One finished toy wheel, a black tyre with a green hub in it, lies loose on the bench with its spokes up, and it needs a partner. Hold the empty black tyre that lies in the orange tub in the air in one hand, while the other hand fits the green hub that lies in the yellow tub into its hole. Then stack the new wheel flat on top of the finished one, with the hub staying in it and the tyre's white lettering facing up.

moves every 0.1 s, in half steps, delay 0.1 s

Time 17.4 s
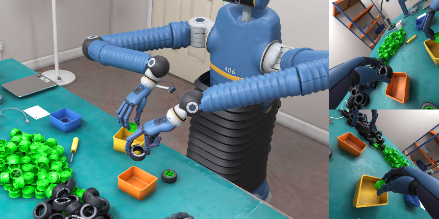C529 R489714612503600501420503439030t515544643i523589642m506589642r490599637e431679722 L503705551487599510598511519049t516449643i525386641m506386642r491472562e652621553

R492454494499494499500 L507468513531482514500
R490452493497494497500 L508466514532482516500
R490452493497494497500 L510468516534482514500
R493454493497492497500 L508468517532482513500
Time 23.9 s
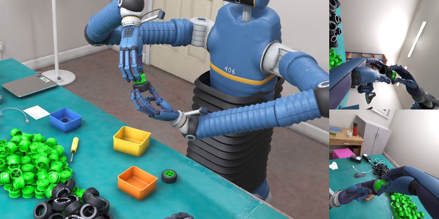C529 R491647580530595493472501404030t515544643i523589642m506589642r490599637e438658704 L499658578452418532566490575049t515449643i526386641m506386642r491472562e640643547

R504502501
R503504500
R501504501
hold
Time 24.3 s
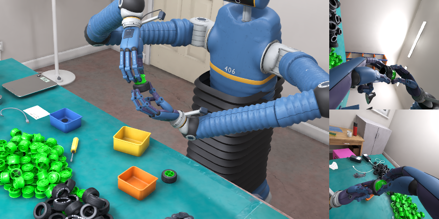C529 R491648579530595492472501404030t515544643i523589642m506589642r490599637e438659704 L500658578452419532566490575049t515449643i526386641m506386642r491472562e640643547

L499494504499500501500
hold
hold
hold
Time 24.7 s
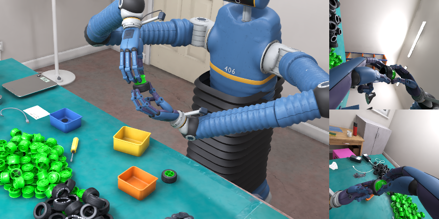C529 R491648579530595492472501404030t515544643i523589642m506589642r490599637e438659704 L500658578452418532566491575049t515449643i526386641m506386642r491472562e640643547

Rt501488501i500514500m500518500r500509500
Rt503484501i499519498
Rt504481501i498519498m499519500
Rt501493500i499512498m500512499
